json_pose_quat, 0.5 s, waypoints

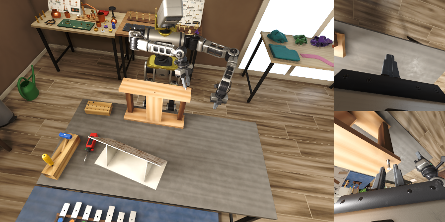R 468 183 1112, 28 31 -91, -74 67 0, 21. L 450 421 911, 0 0 -100, 0 100 0, 0. Base. Camera 1349 70 1921, -63 1 -78, -8 99 8
{"right": {"position": [0.468, 0.183, 1.112], "rotation": [0.197, -0.396, 0.893, 0.085], "gripper": 0.021}, "left": {"position": [0.450, 0.421, 0.911], "rotation": [0.001, 0.000, 1.000, 0.001], "gripper": 0.000}, "base": [0.000, 0.000, 0.000]}

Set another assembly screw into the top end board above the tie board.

{"right": {"position": [0.468, 0.183, 1.141]}, "left": {"position": [0.450, 0.420, 0.911]}}
